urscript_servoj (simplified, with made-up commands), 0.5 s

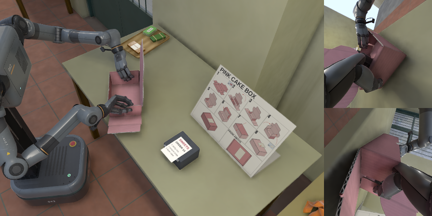R joints 5 36 -33 120 21 -28 -63, 584 -89 62, 92 0 -38, 1 100 1, 0, tips 16 36 123, 24 50 125, 6 51 123, -13 48 121. L joints 22 45 -22 110 73 -66 -65, 582 155 48, 44 -5 -90, 6 100 -3, 21, tips 16 -36 122, 26 -74 125, 6 -73 124, -15 -71 121. Torso joints 579. Base. Camera 655 -959 1107, 7 63 -77, 99 -10 0
right: servoj([0.0814, 0.6211, -0.5813, 2.0884, 0.3578, -0.4945, -1.1007])
right: rq_move(255)
right: set_thumb([0.016, 0.036, 0.123])
right: set_index([0.024, 0.050, 0.125])
right: set_middle([0.006, 0.051, 0.123])
right: set_ring([-0.013, 0.048, 0.121])
left: servoj([0.3917, 0.7815, -0.3799, 1.9156, 1.2731, -1.1596, -1.1403])
left: rq_move(199)
left: set_thumb([0.016, -0.036, 0.122])
left: set_index([0.026, -0.074, 0.125])
left: set_middle([0.006, -0.073, 0.124])
left: set_ring([-0.015, -0.071, 0.121])
set_torso([0.579])
set_base([0.000, 0.000, 0.0000])

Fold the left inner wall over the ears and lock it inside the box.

right: servoj([0.0907, 0.6231, -0.5927, 2.0630, 0.3735, -0.4972, -1.0990])
right: set_thumb([0.021, 0.056, 0.116])
right: set_index([0.023, 0.034, 0.117])
right: set_middle([0.006, 0.047, 0.122])
right: set_ring([-0.013, 0.047, 0.121])
left: servoj([0.3717, 0.7725, -0.3349, 1.8855, 1.3685, -1.1536, -1.2165])
left: set_thumb([0.017, -0.036, 0.124])
left: set_index([0.026, -0.073, 0.125])
left: set_ring([-0.015, -0.069, 0.122])
set_base([0.000, 0.000, 0.0004])
